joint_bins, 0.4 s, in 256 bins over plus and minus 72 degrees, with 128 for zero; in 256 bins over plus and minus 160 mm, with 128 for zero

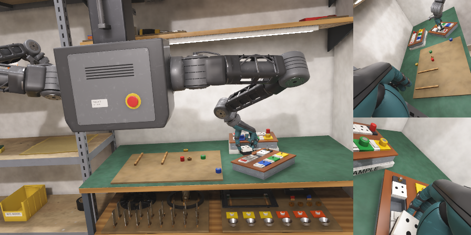R joints 86 82 -119 128 37 -87 129, 375 -431 104, -1 0 -100, 34 -94 -1, 40, tips 15 18 124, 24 72 125, 6 73 125, -10 44 55. L joints 64 116 -47 127 136 -71 -46, 321 383 419, 1 1 -100, -51 86 0, 96, tips 15 12 123, 21 -106 124, 4 -106 125, -12 -107 122. Torso joints 468. Base. Camera -923 -302 538, 97 13 -21, 12 -99 -8

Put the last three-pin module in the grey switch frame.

129 119 132 115 147 118 147 67 128 128 128 128 128 128 128 128 128 128 128 128 128 128 128 128 128 128 128 255 128 128 128 128 128 128 128 128 128 128 128 128 128 128 128 128
